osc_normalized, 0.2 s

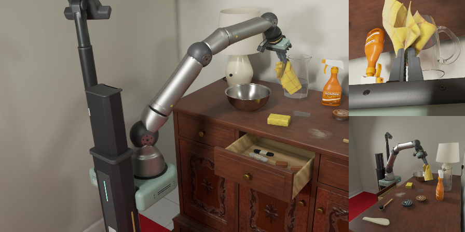R 710 -256 398, 50 -11 -86, 22 98 0, 3. Base. Camera -859 -1003 896, 67 62 -41, 66 -75 -6

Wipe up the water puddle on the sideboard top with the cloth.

[0.103, -0.197, -0.136, -0.002, -0.022, -0.035, 0.90, 0.000, 0.000, 0.000]
